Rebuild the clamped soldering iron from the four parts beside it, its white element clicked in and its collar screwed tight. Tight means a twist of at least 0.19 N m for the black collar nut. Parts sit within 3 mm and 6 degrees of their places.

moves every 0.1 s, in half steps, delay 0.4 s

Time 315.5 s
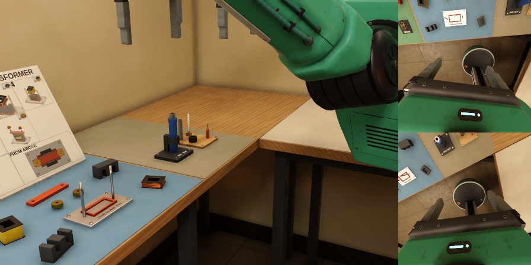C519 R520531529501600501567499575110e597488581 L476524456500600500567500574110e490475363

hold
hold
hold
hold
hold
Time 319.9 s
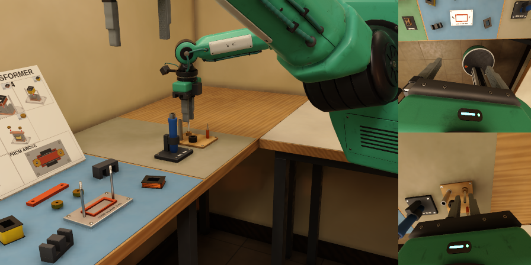C519 R489607586500600500543500590020e581535586 L475524453500600500565500576110e490475361

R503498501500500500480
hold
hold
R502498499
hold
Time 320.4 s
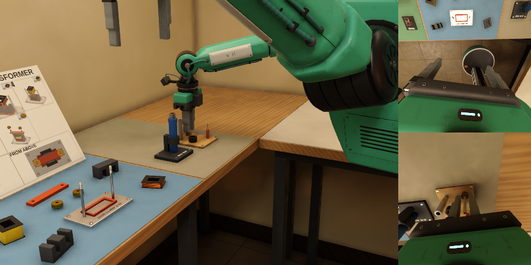C519 R490612586500600500543500590012e581538586 L475524453500600500565500576110e490475361

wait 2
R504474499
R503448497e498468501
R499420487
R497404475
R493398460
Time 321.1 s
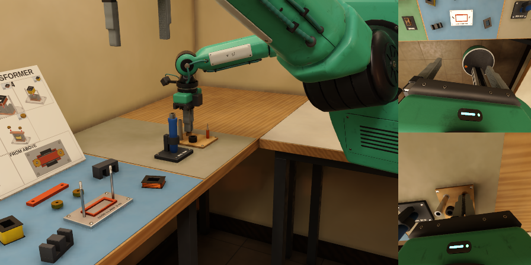C519 R489610585500600500543500590005e581537586 L475524453500600500565500576110e490475361

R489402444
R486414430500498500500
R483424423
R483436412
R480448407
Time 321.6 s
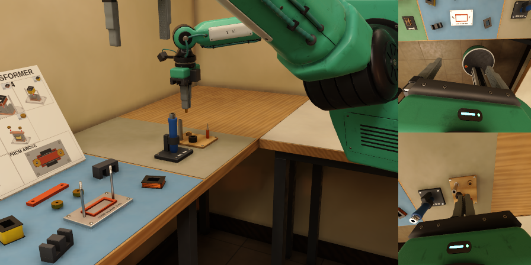C519 R487586577500600500543499590005e580523585 L475524453500600500565500576110e490474361

R480468405
R483488412
R490512442
R495526472498500501500 L503498501
R502522493
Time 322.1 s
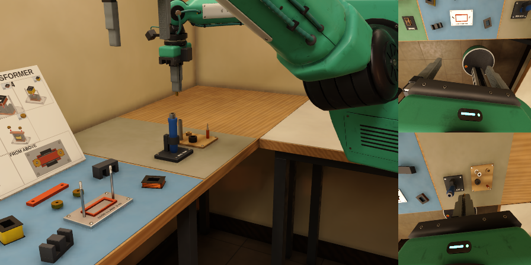C519 R482571554500600501543499590005e572515577 L475524453500600500565500576110e490474361

hold
hold
hold
R504510499
R504522500
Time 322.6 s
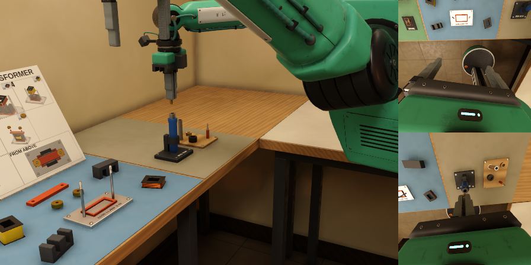C519 R480575545500600500543500590005e569517575 L475524453500600500565500576110e490474361

R505528502
R503528501
R502524499
R502520499e497510497
R504520500e497504497
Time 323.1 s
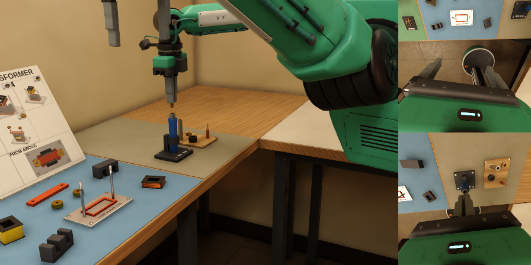C519 R480579545500600500543500590005e569519575 L475524453500600500565500576110e490474361

R504522500e497512499
R502520499e495516498
R502522499e494514496
R502510499
R502496499
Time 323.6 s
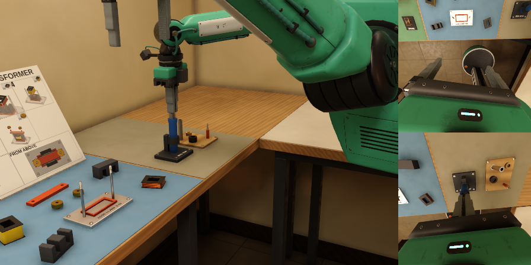C519 R480585545500600500543500591005e569521575 L475524453500600500565500576110e490474361

R504494499
hold
hold
hold
R504498499
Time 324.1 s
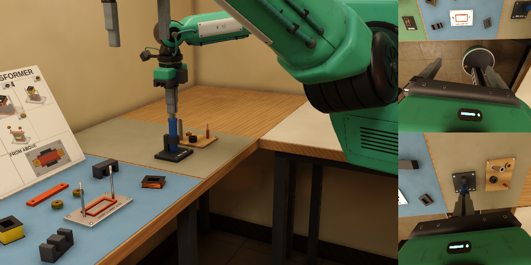C519 R480585545501600500543500590005e568521575 L475524453500600500565500576110e490475361

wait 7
R503498501500500500518
hold
hold
hold
hold
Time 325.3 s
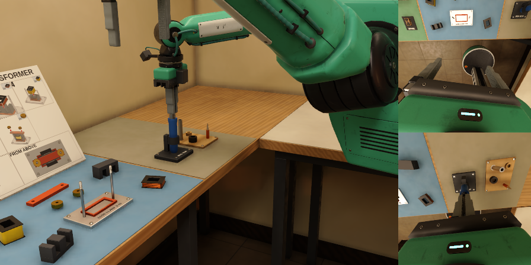C519 R480585545500600500543500590005e569521575 L475524453500600500565500576110e490475361

R504484499
R504460499
R504432500
R505412502
R511404513
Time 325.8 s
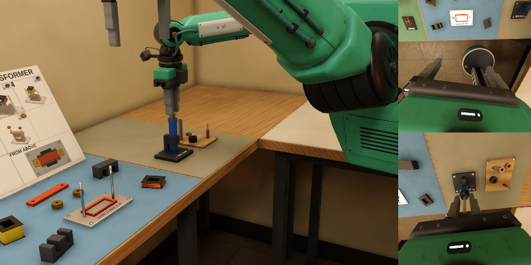C519 R480584545500600500543500590023e569521575 L475524453500600500565500576110e490475361

R520406524
R536438542
R549480558
R554522567
R554550567
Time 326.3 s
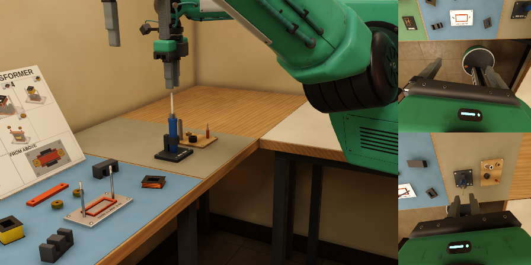C519 R482562548500600501543499590023e572510576 L475524453500600500565500576110e490475361

R550568562499500498500e548532539
R545576555
R541582549
R539586545
R534588538
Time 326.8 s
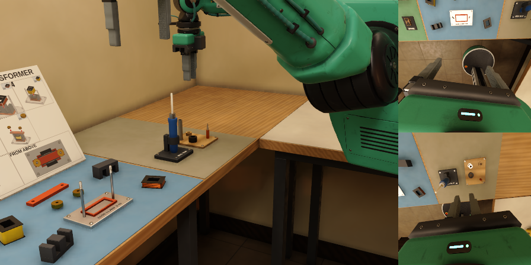C519 R495569565500600500543500590023e586514587 L475524453500600500565500576110e490475361

R525586531
R516574519
R510554509
R505530502
hold
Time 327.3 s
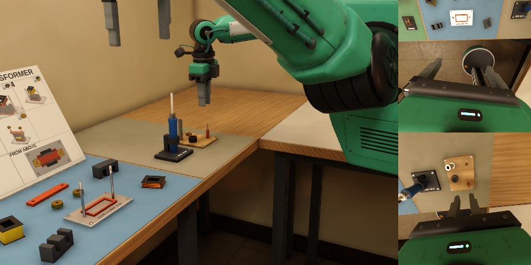C519 R504592576501600500543500591023e594526594 L475524453500600500565500576110e491475361

hold
R502500499
R502514499
R504530500
R504540500e495514498
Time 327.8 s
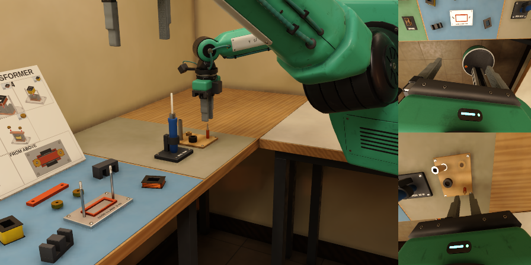C519 R505600577501600500543500590023e595530594 L475524453500600500565500576110e491475361

R503544501
R502540499
R502532499
R503516501
hold
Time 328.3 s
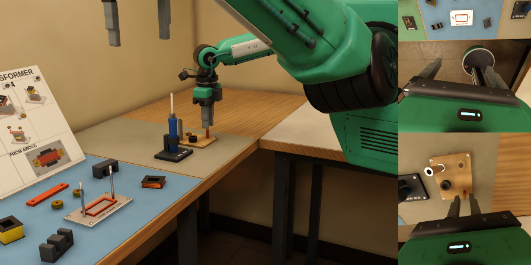C519 R505608577501600500543500590023e594533594 L475524453500600500565500576110e491475361

hold
R502498499501500502477
R502498499
hold
hold
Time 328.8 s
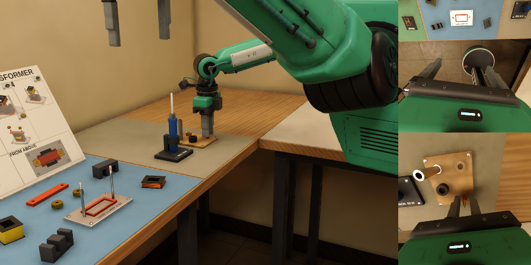C519 R505613577501600500543500590023e594535594 L475524453500600500565500576110e490475361

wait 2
R502476499
R501450497
R497424493
R492408486
R484400476
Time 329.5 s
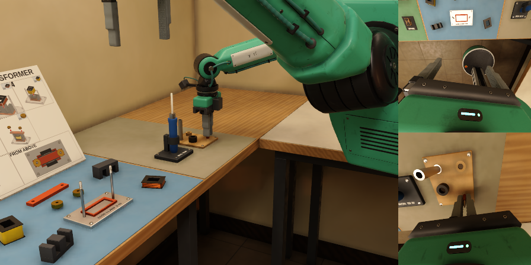C519 R505611577500600500543500590009e594534594 L475524453500600500565500576110e490475361

R479402468499500498500
R471406460
R465412454
R460416447
R458422443e450458460
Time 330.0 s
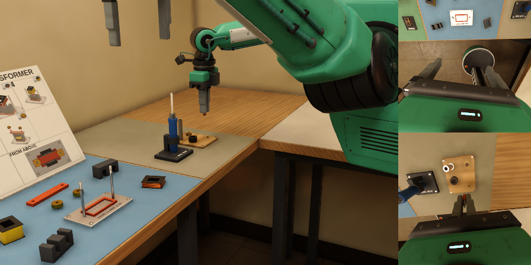C519 R501588573500600500543500590009e592523592 L475524453500600500565500576110e491475361

R455428436
R453436435
R454456437
R458474443
R472502462
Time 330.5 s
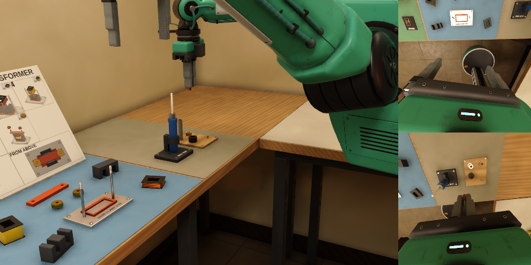C519 R490566558501600500543499590009e580512583 L475524453500600500565500576110e490475361

R488518481
R500518494
hold
hold
hold
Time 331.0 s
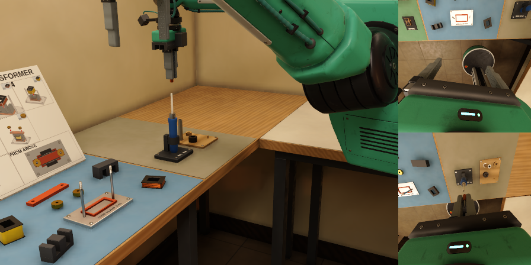C519 R480562545501600500543499590009e569511573 L475524453500600500565500576110e490475361

R503510501
R503522503
R503526503
R503522501
R504522499
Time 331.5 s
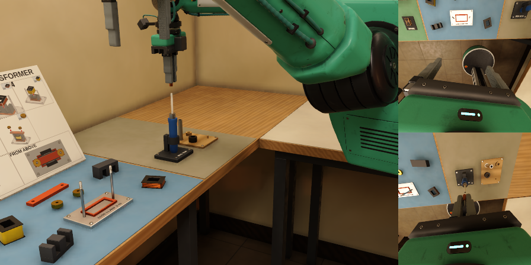C519 R480564545501600500543499590009e569511573 L475524453500600500565500576110e491475361

R504522499
R503522501
R503518501
R503510501
hold
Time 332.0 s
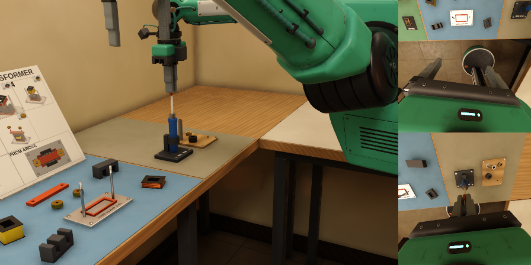C519 R480571545501600500543499590009e569515574 L475524453500600500565500576110e490475361

hold
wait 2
R504498500500500500517
hold
hold
R502498499
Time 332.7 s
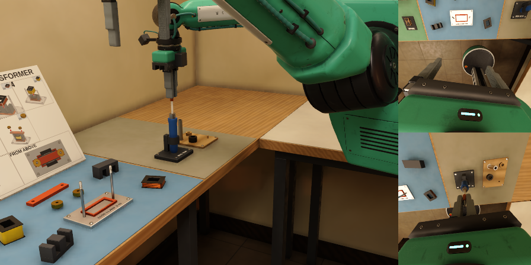C519 R480574545501600500543499590009e569516574 L475524453500600500565500576110e491475361

R502486499
R503464501
R503434503
R505408507
R505410519
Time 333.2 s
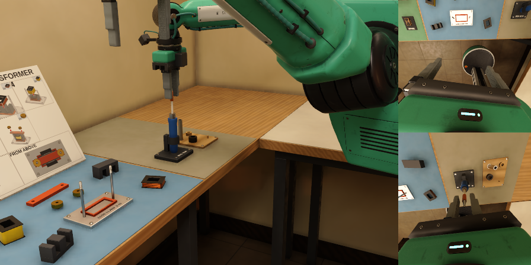C519 R480574545501600500543499590026e569516574 L475524453500600500565500576110e491475361

R506432536
R509476555e514488508
R512528568
R513566570
R510586565
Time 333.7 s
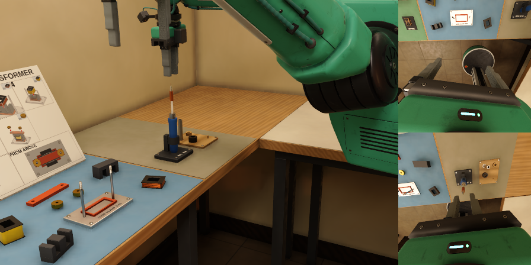C519 R480555549501600500543499590026e570507573 L475524453500600500565500576110e491475361

R509594557
R508598548
R507598540
R506596532
R507584523501500502500
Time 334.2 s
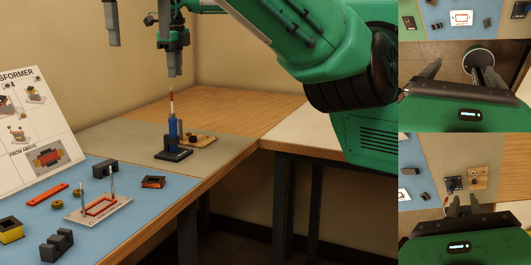C519 R482568566501600500543500590026e575516580 L475524453500600500565500576110e490475361

R507564512
R504536505
hold
R502500499
hold
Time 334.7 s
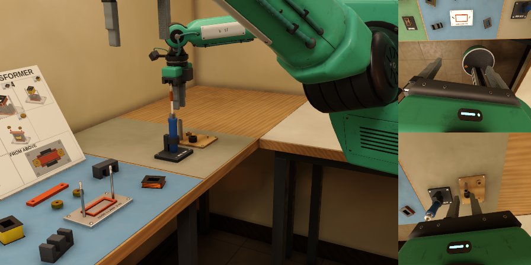C519 R483593575501600500543500590026e576529582 L475524453500600500565500576110e490475361

hold
R504514499
R504530499
R504542500
R503544501
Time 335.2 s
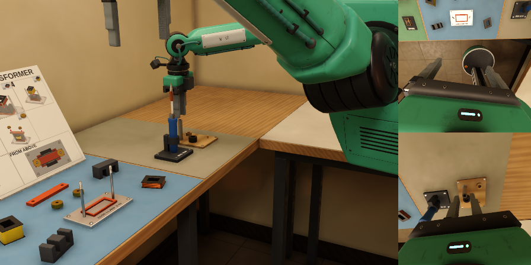C519 R483596575500600500543500590026e576529582 L475524453500600500565500576110e490475361

R502540499
R502528499
R504514500
hold
hold
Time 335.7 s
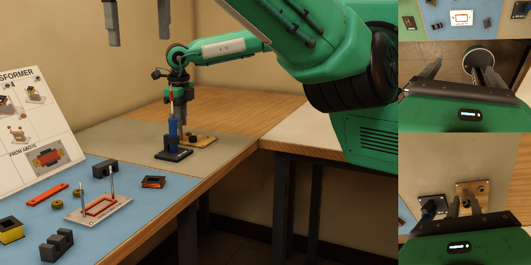C519 R483607575501600500543500590026e575535582 L475524453500600500565500576110e490475361

R502498499500500500474
hold
hold
hold
hold
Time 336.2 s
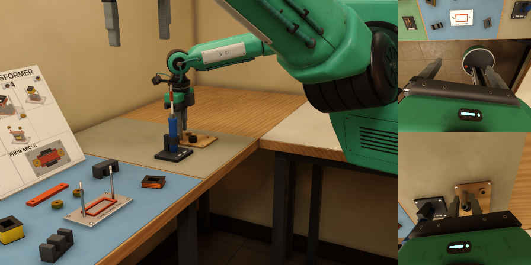C519 R484609575501600500543500590020e575536582 L475524453500600500565500576110e490475361

hold
R502474499
R502448499
R503418497
R503402492e499446498
R501392487
R500390478
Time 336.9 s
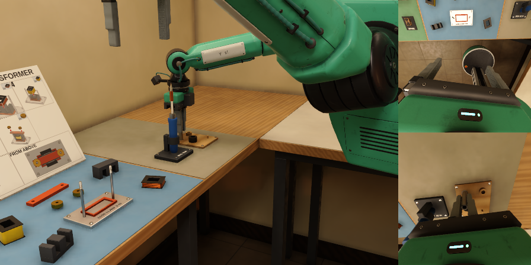C519 R483605575501600500543500590013e575534582 L475524453500600500565500576110e490475361

R499392470
R497394465
R498398456
R497402448
R497410437
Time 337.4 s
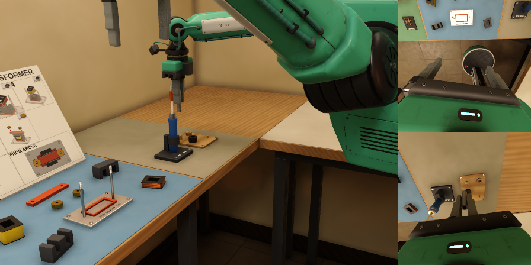C519 R483579571501600500543500590013e576519581 L475524453500600500565500576110e490475361

R494420431
R496444429498500501500
R497472437
R499506460
R501532480
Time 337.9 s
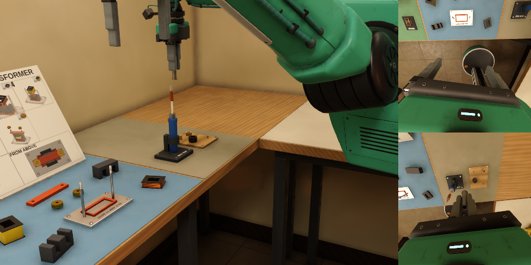C519 R481553557501600500543499590013e572506574 L475524453500600500565500576110e491475361

R502540495
R503534501e496512501
R504520500
hold
hold
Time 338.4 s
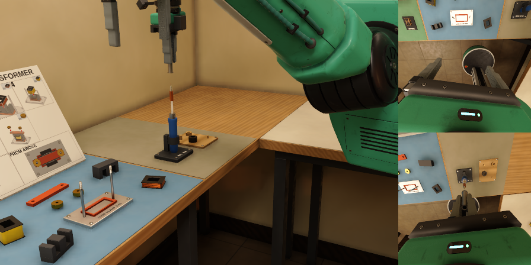C519 R480552545500600500543500590013e569507572 L475524453500600500565500576110e490475361

hold
hold
hold
hold
R503498501
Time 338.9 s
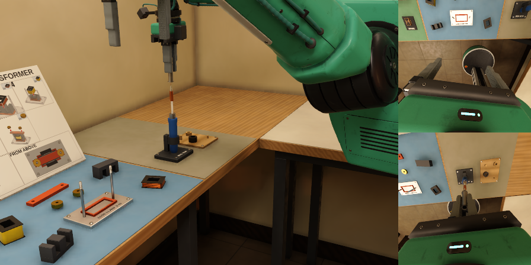C519 R480556546500600500543500590013e569507572 L475524453500600500565500576110e491475361

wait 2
R504498500
hold
R504502500
R504512500
R503520501
R503520501
R502518499
R504518499
R504514499
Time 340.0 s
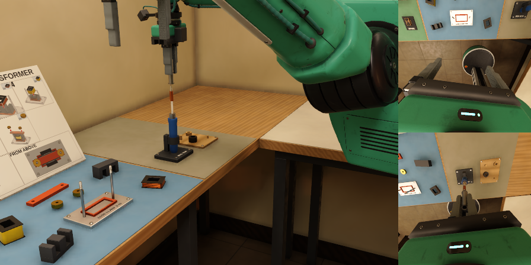C519 R480559546501600500543500590013e570509573 L475524453500600500565500576110e491475361

R504506500
hold
hold
hold
hold
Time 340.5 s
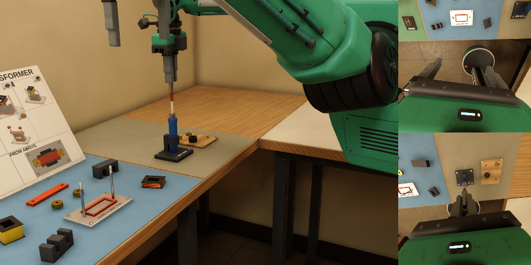C519 R480563546500600500543500590013e569511574 L475524453500600500565500576110e491475361

R503514501
R503532501
R503542501
R503544501
R504544500
R504538499
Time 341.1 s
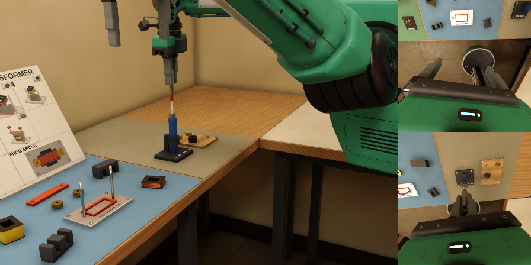C519 R480567546500600500543500590013e569513574 L475524453500600500565500576110e490475361

R504528499
R503516501
R503506501
hold
hold
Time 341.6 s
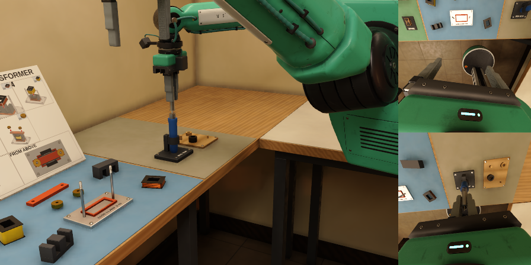C519 R480578545500600500543500590013e569518575 L475524453500600500565500576110e490475361

R504500499500500500526
hold
hold
R503498501
R503486501
R503466501
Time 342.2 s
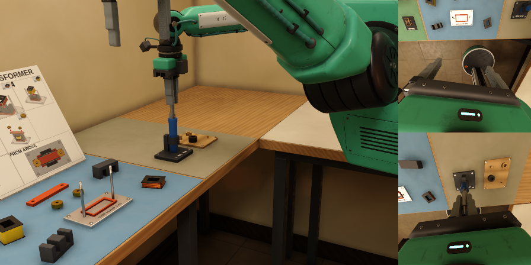C519 R480579546500600500543500590025e569519575 L475524453500600500565500576110e490475361

R503440501
R505416502
R510414509
R515432522
R522472539
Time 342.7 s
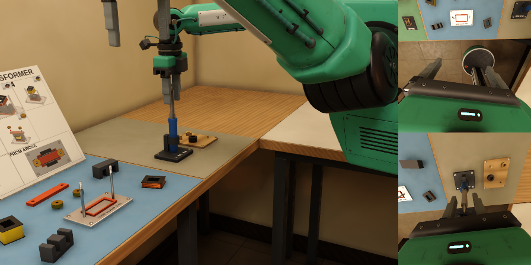C519 R480574546500600500543500590039e569516575 L475524453500600500565500576110e490475361

R529516551
R533552556
R532574554e528534532
R528586549
R525592542
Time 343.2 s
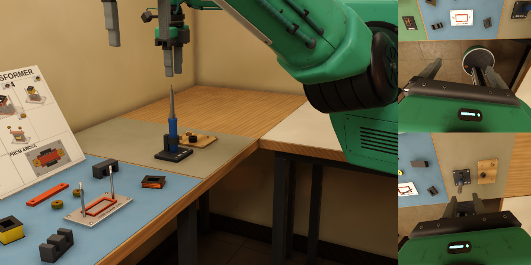C519 R483559552500600500543500590039e574511578 L475524453500600500565500576110e490475361

R523594536
R521596531
R517594526
R512590519502500499500
R509576512
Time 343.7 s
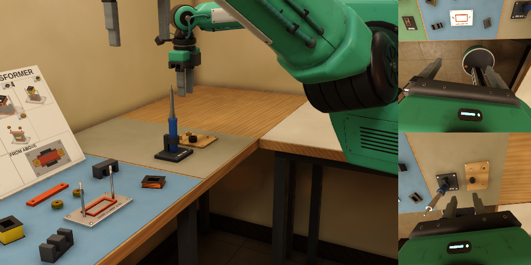C519 R490581565500600500543500590039e582522586 L475524453500600500565500576110e490475361

R506554504
R505532502
R503512501
hold
hold
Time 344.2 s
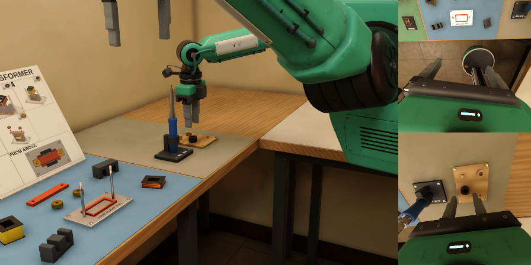C519 R493605570501600500543499590039e583533587 L475524453500600500565500576110e490475361

hold
R503510501
R502520499
R504524499
R504520499
